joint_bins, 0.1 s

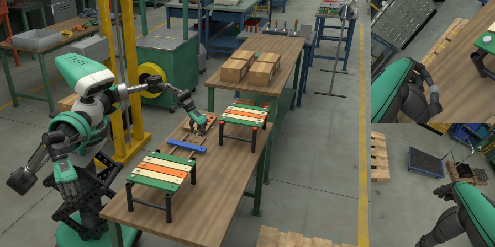R joints -31 63 92 119 64 -111 31, 286 -576 305, 0 1 -100, 70 -72 0, 96, tips 15 -12 123, 21 106 124, 4 106 125, -13 107 122, -28 104 102. L joints 108 36 -86 86 78 -65 29, 629 77 217, 0 0 -100, -91 41 0, 5, tips 18 -32 106, 18 -60 108, 7 -45 63, -10 -42 56, -22 -42 51. Torso joints 196. Base. Camera 948 -1514 1179, -21 85 -48, 97 23 -2

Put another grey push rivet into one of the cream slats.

128 128 128 128 128 128 128 255 128 128 128 128 128 128 128 128 128 128 128 128 128 128 128 130 115 127 120 127 128 132 0 128 128 128 128 128 128 128 128 128 128 128 128 128 128 128 128 128 128 128
